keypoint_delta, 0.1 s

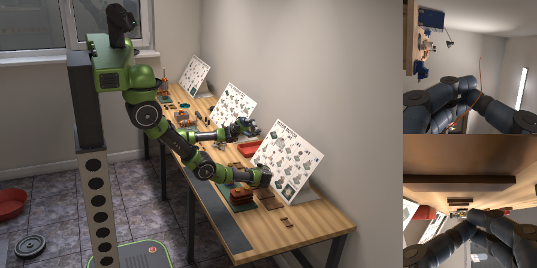R 287 1027 1536, -43 44 79, -86 5 -50, 0, tips 0 -2 144, 12 6 146, -12 6 146. L 285 724 1425, 47 -22 -85, -6 -97 22, 0, tips 0 0 142, 12 -1 145, -12 -2 145. Base. Camera 1074, 1 47 88, 100 -3 0

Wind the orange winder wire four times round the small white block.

R499500499496499499496499498t500500500i500499499m500500500 L500500500500500500500500500t500486491i500515492m500515492 B500500500
